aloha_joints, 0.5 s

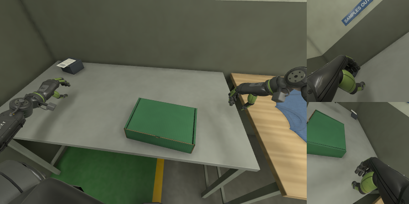R joints 76 35 -70 64 99 -65 -41, 612 -174 153, 1 2 -100, 45 89 2, 24, tips 15 27 124, 21 67 125, 4 66 125, -13 68 122, -28 69 109. L joints -26 58 31 79 -60 16 119, 448 661 121, 63 14 -76, -75 -15 -65, 40, tips 15 -19 124, 21 -74 125, 4 -74 125, -12 -75 122, -28 -77 110. Torso joints 426. Base. Head 21 46. Camera 99 25 597, 65 25 -72, 36 -93 0
[-0.446, 1.009, 0.535, 1.373, -1.047, 0.275, 2.080, 0.42, 0.015, -0.019, 0.124, 0.021, -0.074, 0.125, 0.004, -0.074, 0.125, -0.012, -0.075, 0.122, -0.028, -0.077, 0.110, 1.328, 0.614, -1.225, 1.119, 1.721, -1.138, -0.715, 0.25, 0.015, 0.027, 0.124, 0.021, 0.067, 0.125, 0.004, 0.066, 0.125, -0.013, 0.068, 0.122, -0.028, 0.069, 0.109, 0.426, 0.000, 0.000, 0.000, 0.365, 0.799]

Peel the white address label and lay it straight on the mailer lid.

[-0.442, 1.010, 0.533, 1.369, -1.046, 0.278, 2.078, 0.42, 0.015, -0.019, 0.124, 0.021, -0.074, 0.125, 0.004, -0.074, 0.125, -0.012, -0.075, 0.122, -0.028, -0.077, 0.110, 1.329, 0.612, -1.225, 1.117, 1.720, -1.138, -0.715, 0.25, 0.015, 0.027, 0.124, 0.021, 0.067, 0.125, 0.004, 0.066, 0.124, -0.013, 0.068, 0.122, -0.028, 0.069, 0.109, 0.426, -0.012, 0.093, -0.056, 0.366, 0.799]
